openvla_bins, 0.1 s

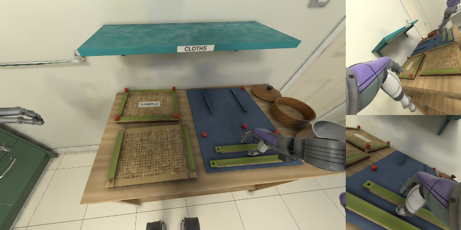R 320 135 497, -18 62 76, -8 -78 62, 38, tips 15 20 124, 24 73 125, 6 74 125, -10 41 66. L -456 58 350, 24 42 88, -65 74 -17, 92, tips 15 7 125, 21 -100 126, 4 -100 125, -12 -101 122. Base. Head -5 50. Camera 515, 0 -64 -77

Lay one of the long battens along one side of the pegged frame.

128 128 128 128 128 128 103 128 128 128 128 128 128 128 128 128 128 128 128 128 128 128 128 128 128 245 128 128 128 128 128 128 128 128 128 128 128 128 128 128 128 128 128
